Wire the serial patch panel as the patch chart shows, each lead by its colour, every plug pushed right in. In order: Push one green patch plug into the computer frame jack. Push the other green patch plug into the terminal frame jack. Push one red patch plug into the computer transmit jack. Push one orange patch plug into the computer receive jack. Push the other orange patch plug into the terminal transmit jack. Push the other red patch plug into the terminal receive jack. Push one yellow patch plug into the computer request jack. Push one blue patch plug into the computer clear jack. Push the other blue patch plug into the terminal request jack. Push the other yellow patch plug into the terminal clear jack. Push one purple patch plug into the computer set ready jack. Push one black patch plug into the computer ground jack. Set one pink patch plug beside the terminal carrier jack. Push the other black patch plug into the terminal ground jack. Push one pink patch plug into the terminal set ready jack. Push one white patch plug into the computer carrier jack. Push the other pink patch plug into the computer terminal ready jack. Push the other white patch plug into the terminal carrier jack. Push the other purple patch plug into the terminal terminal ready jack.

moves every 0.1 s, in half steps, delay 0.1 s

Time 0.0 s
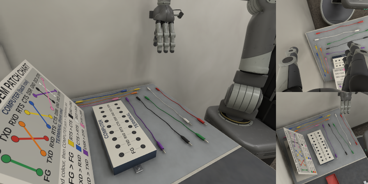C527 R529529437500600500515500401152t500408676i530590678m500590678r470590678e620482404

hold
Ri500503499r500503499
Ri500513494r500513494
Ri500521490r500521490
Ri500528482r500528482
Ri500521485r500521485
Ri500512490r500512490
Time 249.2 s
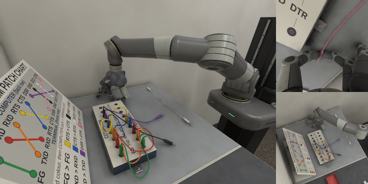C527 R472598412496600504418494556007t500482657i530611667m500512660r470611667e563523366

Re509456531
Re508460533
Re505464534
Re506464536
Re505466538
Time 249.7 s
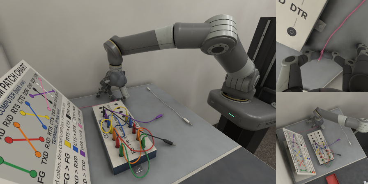C527 R472598412496600504418494556007t500482657i530611667m500512660r470611667e566511374

Re505470538
Re505474538
Re503476537
Re501480536
hold
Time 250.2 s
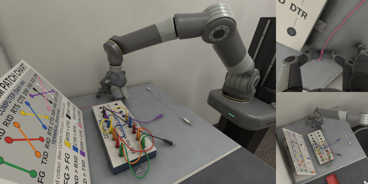C527 R472598412495600504418494556006t500482657i530611667m500512660r470611667e567503385

hold
hold
hold
R502492501i500501500m500496498
R504478501i500502499r500502499
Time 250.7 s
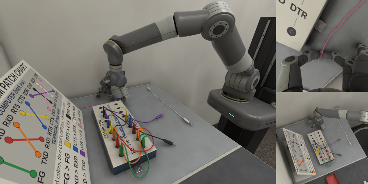C527 R472598412496600504418494556006t500482657i530611667m500512659r470611667e567502387

R516452502500504500500t500503499i500503498m500496499
R528426503500508500500t500503499m500496499
R541406505500520500500t500504499i500500499m500495498
R550398506500534500500t500505498i500499501m500493497r500498501
R554394504500542500500i500498502m500492496r500497502
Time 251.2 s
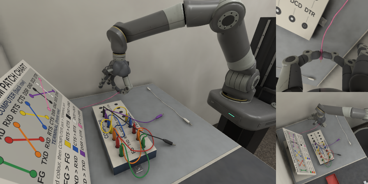C527 R478583413495600504423494563004t500483657i530613666m500511660r470613666e576494388

R555394503500546497500t500506497i500497502m500491496r500497502
R555394503500552497500i500496502m500490495r500497502
R553394502501554498500t500507497r500497502
R553394499501554498500t500508496i500497502m500489494r500497502
R550398496500556497500i500497502m500488493r500496502
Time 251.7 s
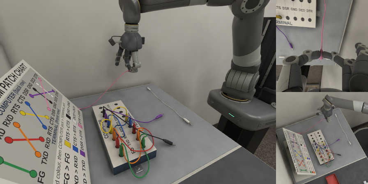C527 R493553414497600506459493591004t500483658i530609669m500510660r470610668e592483389

R549398494500556497500t500509495i500496502m500487493r500496502e527488497
R547398490500556497500
R546396481500554497500t500510495i500497502m500485492r500497502
R542398473501554498500t500510494i500497502m500485491r500497502
R532412449502552507500t500511493i500496502m500484490r500496502
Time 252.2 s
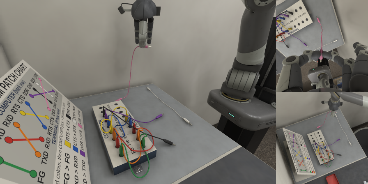C527 R505527412499600506506494600003t500484658i530605671m500511660r470605671e601478390

R522434429507546515500t500512493i500496502m500483489r500496502
R509480433510536517500i500496502m500482489r500496502
R499520447511526518500e550496472
R494538454510520520500t500513492i500496502m500481488r500496502e550498472
R492542457512516521500e549504464
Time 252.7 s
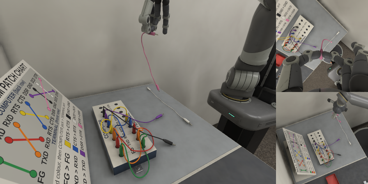C527 R511513397489598514549493587003t500484659i530599674m500511661r470600674e612477384

R488550459515512523500i500496502r500496502e550508455
R484558464518508526500
R482562467519506529500
R475574462522504534500
R469584460528502540500
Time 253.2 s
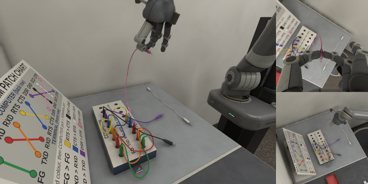C527 R507527386470591530560494580003t500484659i530595676m500511661r470596676e625480371

R468584462529500541500
R468582466527498537500
R467580471525498533500
R468580472524498532500
R467578474522500531500e507614419
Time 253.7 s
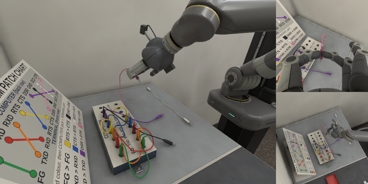C527 R497549377442565550563496578003t500484659i530595676m500511661r470595676e636502343

R465580477520500527500e496620428
R463588480518498523500
R462590485516498519500
R470576493509500511500
R479554502
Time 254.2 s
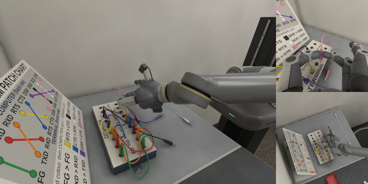C527 R487571370429539559563497578003t500484659i530595676m500511661r470595676e634535324

R490528503
hold
hold
hold
hold
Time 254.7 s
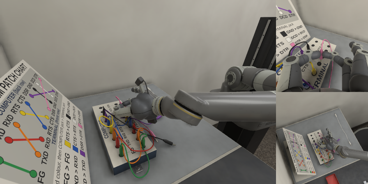C527 R485579370429537560563498577003t500484659i530595676m500511661r470595676e632542322

R498510496498500496500
R494520491496500495500t500511493m500483490r500499500
R494518495498500496500t500510494m500485491
R497510500t500509495m500486492
R500506500
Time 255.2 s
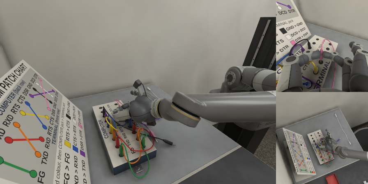C527 R484581369430540559563497577003t500484659i530595676m500511661r470595676e630541323

R503506500m500487493
R504504498t500508495
R505502496m500488493
R505502496
R505500496
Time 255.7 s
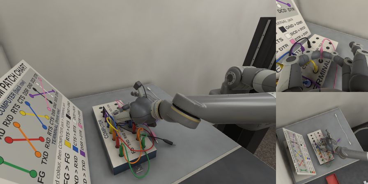C527 R484583369430540559563497577003t500484659i530595676m500510661r470594676e631542323

R507500498
R508500496
R508502496
R507502498
hold
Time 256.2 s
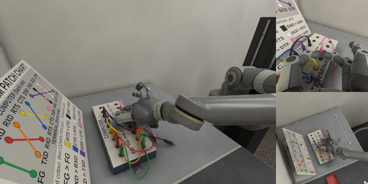C527 R486583368430540559563497577003t500484659i530595676m500510661r470594676e632542322

hold
hold
hold
hold
hold
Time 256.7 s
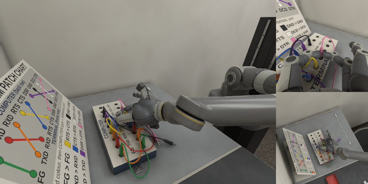C527 R486583368430540559563497577003t500484659i530595676m500510661r470594676e633542322

hold
hold
hold
hold
hold
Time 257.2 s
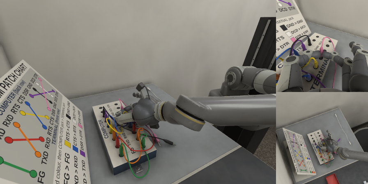C527 R486583368430540559563497577003t500484659i530595676m500510661r470594676e633542322

hold
hold
hold
hold
hold
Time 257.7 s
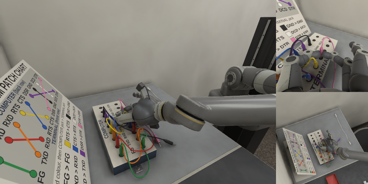C527 R486583368430540559563497577003t500484659i530595676m500510661r470594676e633542322

hold
hold
hold
hold
hold
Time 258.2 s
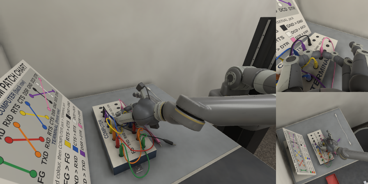C527 R486583368430540559563497577003t500484659i530595676m500510661r470594676e633542322

hold
hold
hold
hold
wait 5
R502502501
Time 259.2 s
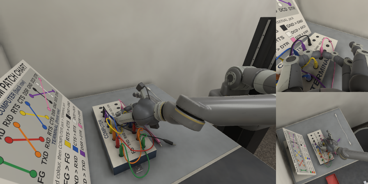C527 R486583368430540559563497577003t500484659i530595676m500510661r470594676e633542322

R503506500
R504510498
R504512498
R502510501
hold
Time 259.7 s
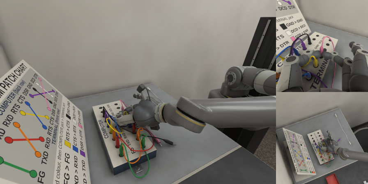C527 R487584367430540559563497577003t500484659i530595676m500510661r470594676e633543322

hold
hold
hold
hold
hold
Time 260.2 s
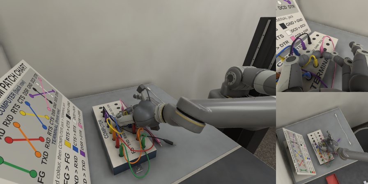C527 R487585367430541559563498577003t500484659i530595676m500510661r470594676e633543322

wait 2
Rt500510494i500502499m500485491r500503499
Rt500517489i500505498m500476483r500506498
Rt500524483i500504498m500466472r500505498
R502504501i500501500r500501500
Ri500498501m500466472r500497501
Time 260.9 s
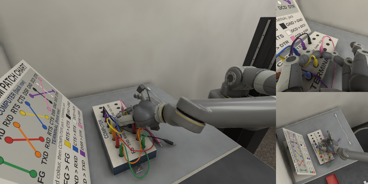C527 R487585367430541559563498577003t500484659i530598675m500510661r470599674e633543322

R502506501t500526481i500497501m500466472
R500510503t500527480i500497501r500497501
R500512503
R502514501
R500516503m500473479r500499501
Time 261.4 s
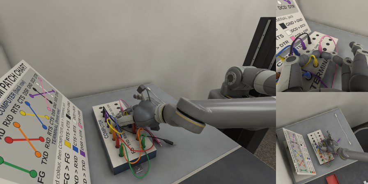C527 R487585367430541558563498577000t500484660i530595676m500502656r470596676e633543322

R499514502t500524482m500472479
R499514502i500499501
R499514502
R499516502
R499516502
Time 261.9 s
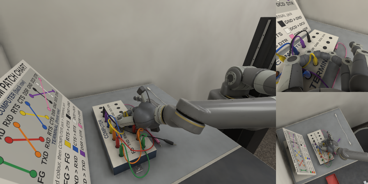C527 R487587367430542558563499577000t500486659i530595676m500503656r470595676e633543322

hold
R500514503
hold
hold
R498500499500500500500
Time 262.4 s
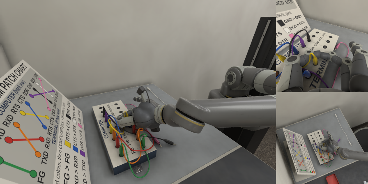C527 R487588367431544557564500577000t500486659i530595677m500503656r470595676e633542322

hold
hold
R500502500
hold
R499500502
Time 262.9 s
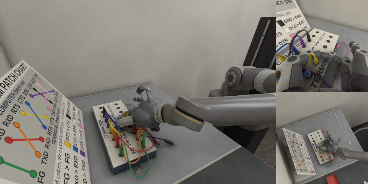C527 R487588367431545557564500577000t500487659i530595677m500503656r470595676e632540323

R500494500
R500490500t500521484i500503498m500475481r500503498
R500486500t500511491i500514492m500489492r500514492
R500480503t500498497i500517491m500508501r500522487
R504476505t500493499i500522486m500515503r500521487
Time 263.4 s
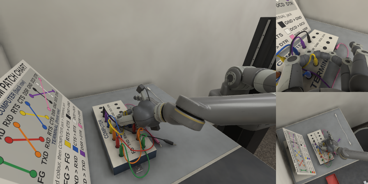C527 R487586367431544557564499577000t500486659i530598675m500503656r470598675e633540323

R509466519500498500500t500492499i500519487m500514504r500516489
R514452542500496497500t500493500i500514489r500511491
R533448554493492490500t500495500
R561456542488482479500e552378558
R581468517484474471500m500501501e566378573
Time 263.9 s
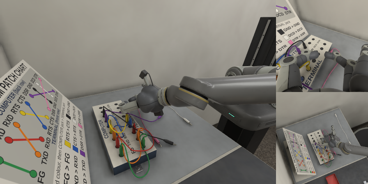C527 R491575375431548554561499579016t500478658i530624658m500517659r470623658e637527328

R583488481483472465500t500501500e562394578
R577504452485470462500e545410577
R569510436487470461500t500502500e524416579
R560512428488470459500t500501500m500501500
R552516422490470456500
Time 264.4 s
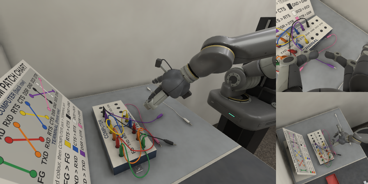C527 R513573368439575527535495593017t500478658i530625657m500518660r470624657e651498349

R548520417495470456500
R545524411495470459500
R538528414497474463500
R524528433499482474500
R512522457499490484500
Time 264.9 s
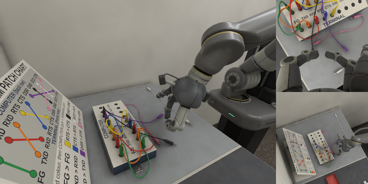C527 R527580345467594509506492600017t500479658i530625657m500519660r470624657e642486362

R504510481499496492500
R501502496
R500500500
hold
hold
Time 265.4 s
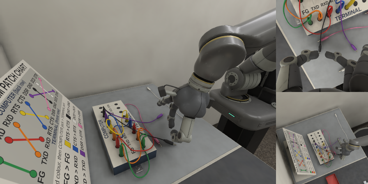C527 R529583339474596508500492600017t500479658i530625657m500519660r470624657e638486360

R493518500501500508500
R486536499502502514500
R487542498502502514500
R490540500501500508500
R497524500
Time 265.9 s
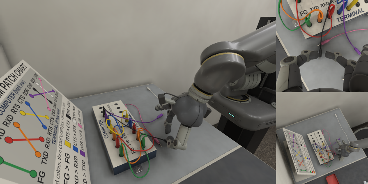C527 R526590339466594509502491600017t500479658i530625657m500519660r470624657e639490356

hold
hold
hold
R498508499499500494500
R498518499501500488500
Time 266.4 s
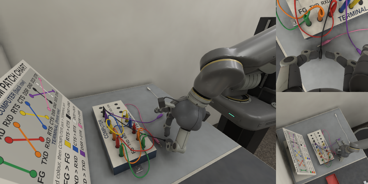C527 R526593339466594509502491600017t500479658i530625657m500519660r470624657e639491355

R498522499500498490500
R498518499
R502508501
R500502500
R500500500
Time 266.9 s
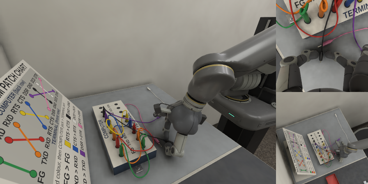C527 R526597339471595509500491600017t500479658i530625657m500519660r470624657e634492354

Rt500504500m500495500
Rt500505500
Rm500495500
Rt500504500m500495499
Rt500499500m500499499
Rt500500499i500498501m500496498r500498502
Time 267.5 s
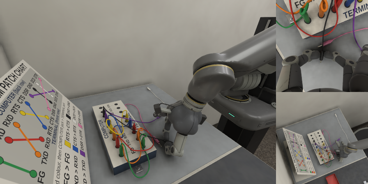C527 R526597339471595509500491600008t500483658i530625657m500515661r470624657e634492354

Rt500502498i500494505m500493496r500494505
Rt500505497i500493506m500491495r500493506
Ri500492506r500492506
Rt500506497i500492506m500492496r500492506
Ri500492506r500492506
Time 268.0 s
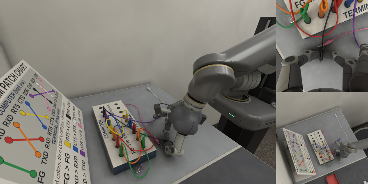C527 R526597339471595509500491600006t500483657i530618662m500512659r470618662e634492354

Ri500492505r500492505
Rt500505498i500492505r500492505
Ri500492505r500492505
Ri500492505r500492505
Ri500492505r500492505
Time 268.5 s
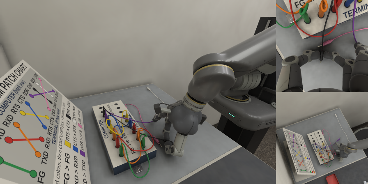C527 R526597339471595509500491600006t500483657i530606670m500512659r470609669e634492354

hold
Ri500496502r500492505
hold
R498500499
R498492499i500498500
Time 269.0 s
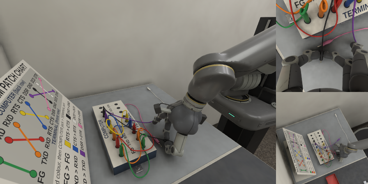C527 R526597339471595509500490600006t500483657i530597675m500512659r470606671e634492353

R497478500498502499500
R494454505498506499500i500498501m500492497
R486430509499510502500
R478410514499518502500
R470398518500528500500
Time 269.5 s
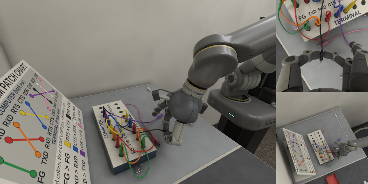C527 R524584340471595510507491599006t500483657i530595676m500513660r470600675e635490356

R465394521501534498500
R462394525500536500500
R458396527500536500500
R454404533502536501500
R440436545504534508500
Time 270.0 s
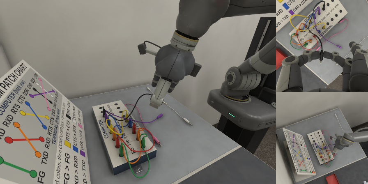C527 R514554347476595519538492592006t500483657i530595677m500513660r470600675e628490355

R429472557509528519500
R430512558518520530500
R441542554525510540500
R450554545529504546500
R455556541529500548500
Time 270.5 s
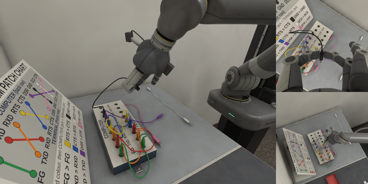C527 R496554362458583537557492582006t500483657i530595677m500513660r470600675e622500346

R457558543529498548500
R459560542530498547500e529608432
R462560539527498542500e516614440
R467560535523498536500e503622448
R470558530518500530500e495618459
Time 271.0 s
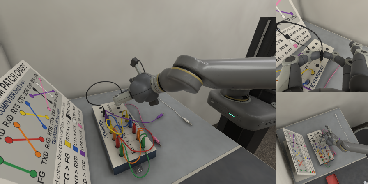C527 R484569373430548554559496581006t500483657i530595677m500513660r470600675e630526328

R475554524510500517500e486588475
R484540518505500506500
R495518511
R499506502
hold
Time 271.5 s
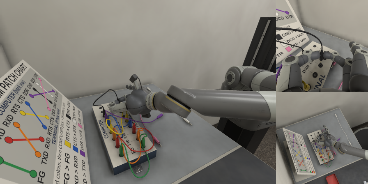C527 R479579378426536557560497580006t500483657i530595677m500513660r470600675e627545322

hold
hold
R504508498
R507516498
R506516499
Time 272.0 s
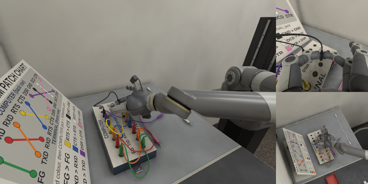C527 R479580377426536557560497580006t500483657i530595677m500513660r470600675e627546322

R502510501t500506498m500490495r500498500
R499506502
R500504500
R504502498r500497501
R506500495
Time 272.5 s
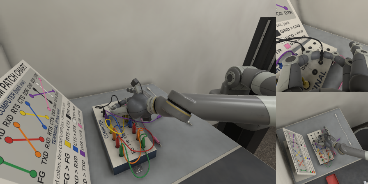C527 R480582377426536557560496580006t500483657i530595677m500512660r470597675e628548321

R506500495
R505500496
R507500498
R508500496
hold
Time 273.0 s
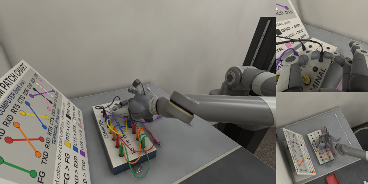C527 R482583376426536557560496580006t500483658i530595677m500512660r470595676e630548321

R501502498
R500502500500498500500
hold
hold
hold
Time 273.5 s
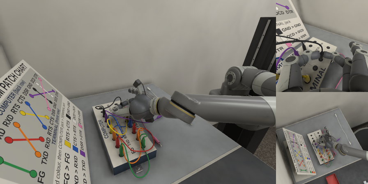C527 R482583376426536556559497580006t500483658i530595677m500512660r470595676e630548321

hold
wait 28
Rt500508496i500502499m500487493r500502499
Rt500515491i500505497m500477485r500505498
Rt500522486i500504498m500467475r500504498
Rt500522485i500501499m500467474r500501500
